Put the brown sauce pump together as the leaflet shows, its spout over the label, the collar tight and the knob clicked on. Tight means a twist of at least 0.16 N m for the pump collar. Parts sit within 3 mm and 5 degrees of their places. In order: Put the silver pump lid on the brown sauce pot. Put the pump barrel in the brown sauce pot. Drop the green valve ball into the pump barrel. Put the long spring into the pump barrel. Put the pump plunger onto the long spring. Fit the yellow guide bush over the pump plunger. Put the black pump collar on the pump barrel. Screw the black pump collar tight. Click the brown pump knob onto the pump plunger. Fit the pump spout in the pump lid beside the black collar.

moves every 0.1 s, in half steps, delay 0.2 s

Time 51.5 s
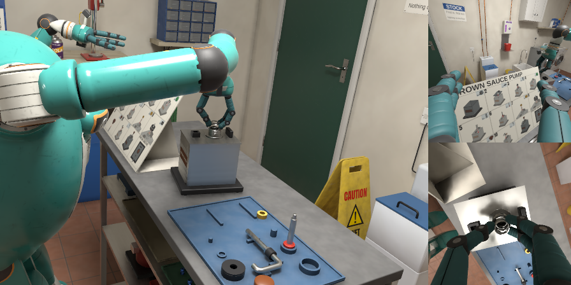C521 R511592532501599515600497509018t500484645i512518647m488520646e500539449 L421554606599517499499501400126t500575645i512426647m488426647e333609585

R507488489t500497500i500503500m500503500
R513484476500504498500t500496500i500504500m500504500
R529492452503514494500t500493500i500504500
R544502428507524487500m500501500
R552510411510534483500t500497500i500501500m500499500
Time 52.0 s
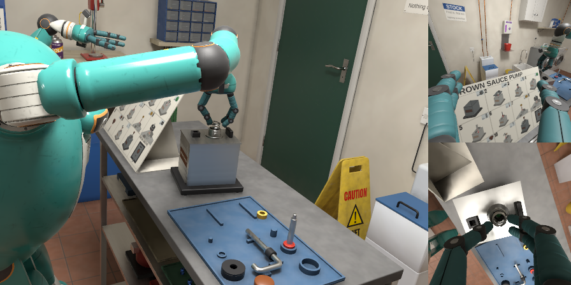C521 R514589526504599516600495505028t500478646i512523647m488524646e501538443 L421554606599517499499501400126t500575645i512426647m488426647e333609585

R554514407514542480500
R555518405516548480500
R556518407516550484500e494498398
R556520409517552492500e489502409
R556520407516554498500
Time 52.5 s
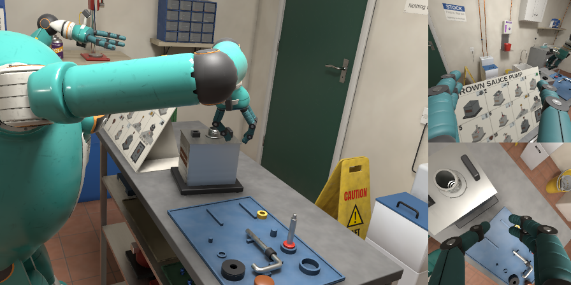C521 R527593504526594521593481469032t500475646i512524647m488524646e503537420 L421554606599517499499501400126t500575645i512426647m488426647e333609585

R558520407513554507500
R558522409510552515500
R560522411505550522500
R560522411499548526500
R560522411495546529500
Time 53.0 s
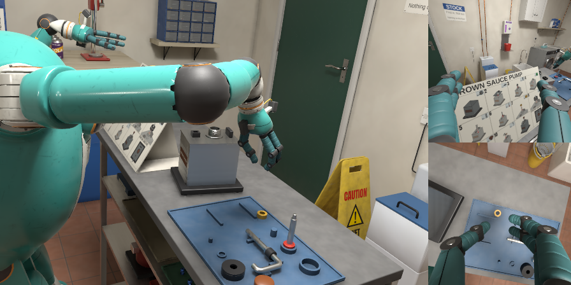C521 R544599476530594516564493424031t500475646i512524647m488523646e498540398 L421554606599517499499501400126t500575645i512426647m488426647e333609585

R558524413493542527500
R553526419493534523500
R545526432494524517500e505510511
R527526459495512509500
R512522481498504502500
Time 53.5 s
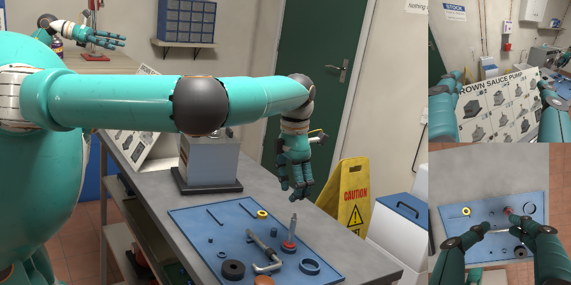C521 R558606453511599505535501406031t500475646i512524647m488523646e499544398 L422554606599517499499501400126t500575645i512426647m488426647e333609585

R504518496
hold
R500500500
hold
hold
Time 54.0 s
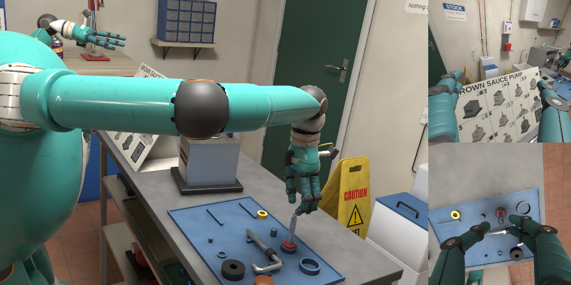C521 R560609451510599504533500406031t500475646i512524647m488523646e499545398 L421554606599517499499501400126t500575645i512426647m488426647e333609585

hold
R498516500t500506500i500495500m500496500
R498534500
R496548500t500506500i500495500m500496500
R496548500t500506500i500495500m500496501
R496540498t500505500i500495500m500496500
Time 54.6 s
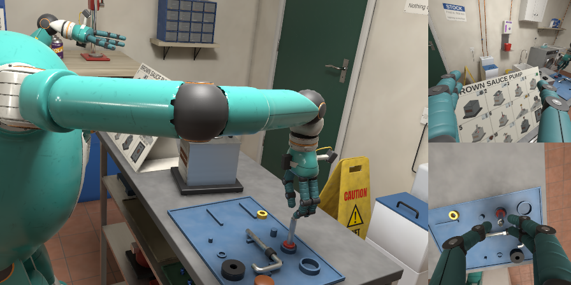C521 R559614451510599504533500406023t500480646i512520647m488520646e500548398 L421554606599517499499501400126t500575645i512426647m488426647e333609585

R498524498t500505500i500495500m500495500
R500512500t500505500i500494500m500495500
Rt500505500i500495500m500495500
R500500500t500505500i500494500m500495500
Ri500494500m500495500
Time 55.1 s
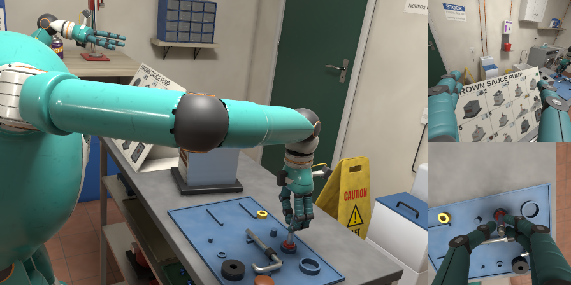C521 R559621451510599504533500406008t500488646i512512647m488514647e500551398 L421554606599517499499501400126t500575645i512426647m488426647e333609585

Rt500503499i500498499m500498499
Rt500507497i500496498m500496498
R500498500t500511494i500493496m500493496
R498482502t500511494i500492496m500492496
R495462509t500511495i500491496m500492497
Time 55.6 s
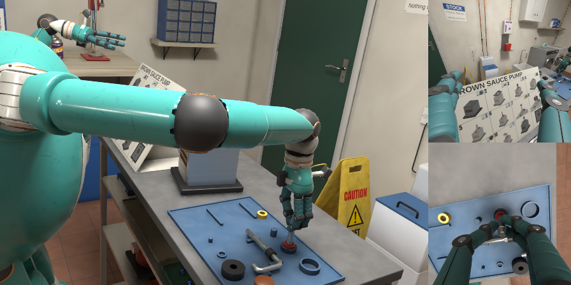C521 R559621450510599504533500406003t500490646i512510647m488511647e500551397 L421554606599517499499501400126t500575645i512426647m488426647e333609585

R480448533503490494500
R460444557504480485500
R450442572505470477500
R446440577505462473500
R445442581503454471500e494468501
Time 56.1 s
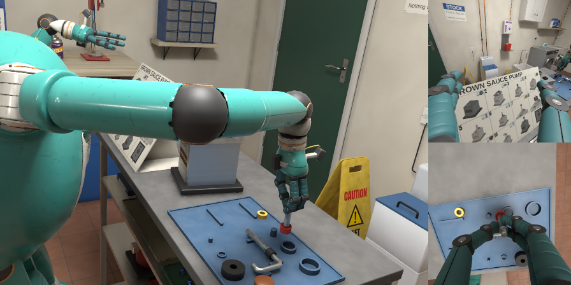C521 R553610459517598507542499409001t500492645i512509646m488511646e498544395 L421554606599517499499501400126t500575645i512426647m488426647e333609585

R445444581501450472500e499468512
R445446583495448478500
R445448583490448485500
R447444583487448491500
R447446583484446502500
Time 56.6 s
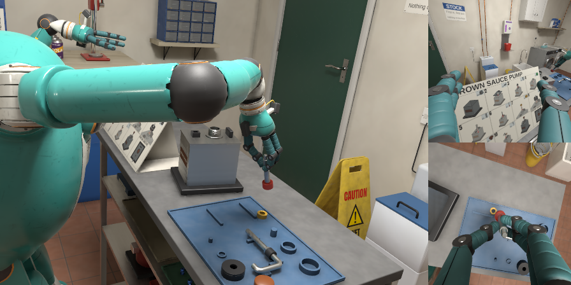C521 R539594482534592518576484437001t500492645i512509646m488511646e499537401 L421554606599517499499501400126t500575645i512426647m488426647e333609585

R447446585481446512500
R448448587480448518500
R450448586482452522500
R449450584485456524500
R451456580488464521500
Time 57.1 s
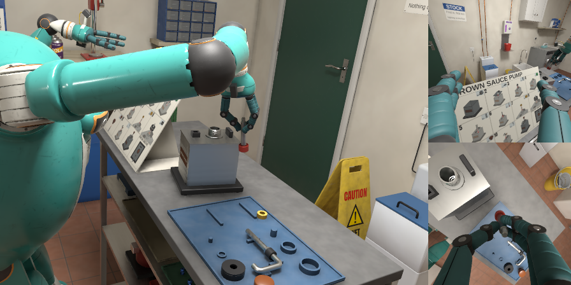C521 R524580505518597517597485483001t500492645i512509646m488511646e501531425 L422554606599517499499501400126t500575645i512426647m488426647e333609585

R458468569492474517500
R473488545495486511500e485492558
R486506522
R497508506
hold
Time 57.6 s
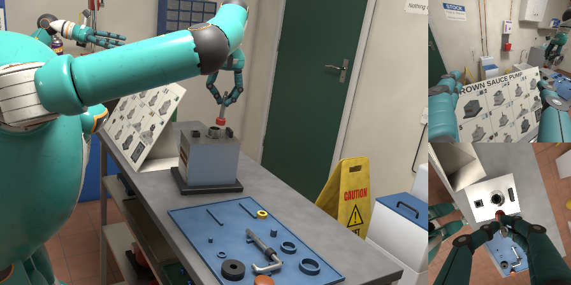C521 R514572522499599510600500509001t500492645i512509646m488511646e498529445 L421554606599517499499501400126t500575645i512426647m488426647e333609585

hold
R500500500500498500500
hold
R500500500500500500500
hold
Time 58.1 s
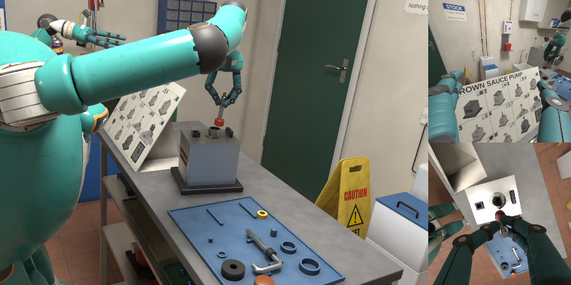C521 R513573523499599511600500509001t500492645i512509646m488511646e498529445 L421554606599517499499501400126t500575645i512426647m488426647e333609585

R500500500
R498500502
R495504513500500496500
R489508525497500492500
R482512538497500490500
R482514540499500490500
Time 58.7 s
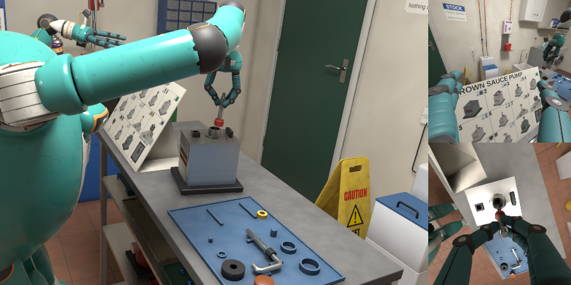C521 R512574525501600510600498509001t500492645i512509646m488511646e498529448 L422554605599517499499501400126t500575645i512426647m488426647e333609585

R489516527499500494500
R495520511
R500522502
R500522500
R500530500
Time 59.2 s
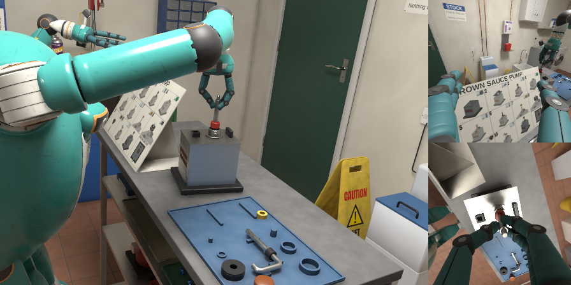C521 R510579532506599509599494509001t500492645i512509646m488511646e496531453 L422554606599517499499501400126t500575645i512426647m488426647e333609585

R500536500
R500528498
R500516500
hold
R498502500
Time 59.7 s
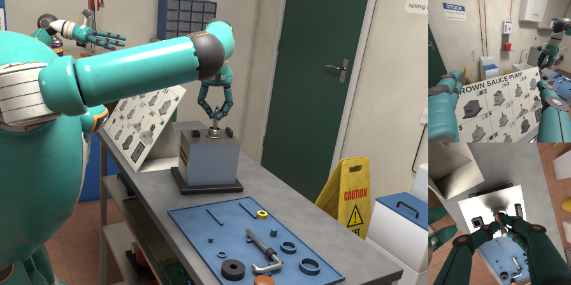C521 R510586531506599509599494509001t500492645i512509646m488511646e498534453 L422554606599517499499501400126t500575645i512426647m488426647e333609585

hold
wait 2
Rt500507497i500494498m500495498
R500498500t500496499i500504499m500504499
R500496500t500483500i500515500m500514500
R500494500t500479501i500519500m500517501
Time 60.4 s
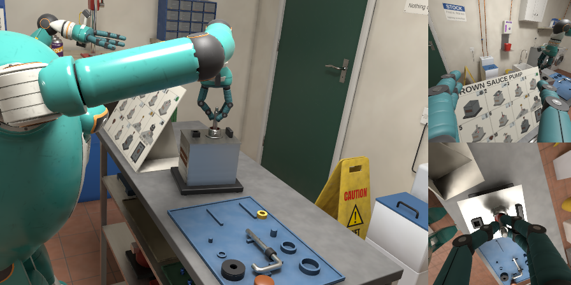C521 R510587532506599509599494509002t500492645i512510647m488511646e498534453 L421554606599517499499501400126t500575645i512426647m488426647e333609585

R502480498500502498500t500483501i500516501m500515501
R505466493502504498500t500492500i500508500m500508500
R519460474507512493500m500503500
R537470451515522486500
R551502434520532482500
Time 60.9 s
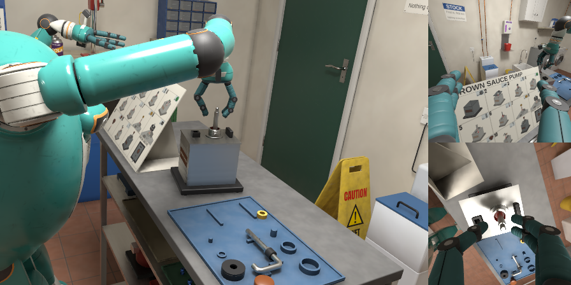C521 R511581530507599510599492507041t500470645i512528647m488529646e498531449 L421554606599517499499501400126t500575645i512426647m488426647e333609585

R556540425524538483500
R554560427525542487500
R550568430523546493500
R549572436517548504500e507530435
R549574438510550513500
